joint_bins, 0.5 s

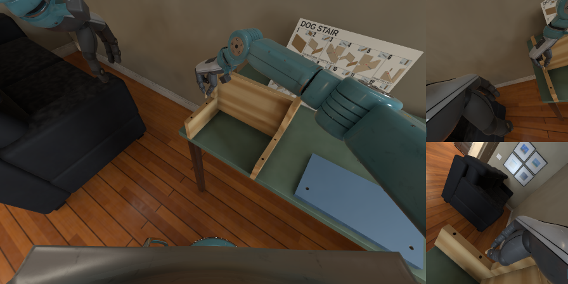R joints 80 6 -71 52 78 -53 -17, 627 34 961, 3 6 -100, 56 83 7, 0, tips 17 37 124, 17 54 125, 6 45 63. L joints 77 48 -43 118 60 -105 51, 494 244 1138, -1 0 -100, -100 -1 1, 59, tips 16 -9 124, 21 -83 125, 4 -83 125. Torso joints 326. Base. Camera 133 1 1369, 56 1 -83, 2 -100 0

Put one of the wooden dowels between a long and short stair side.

124 125 129 121 129 131 120 0 128 128 128 128 128 128 128 128 128 128 128 128 128 128 128 128 156 128 128 128 128 128 128 128 128 128 128 128 128 128
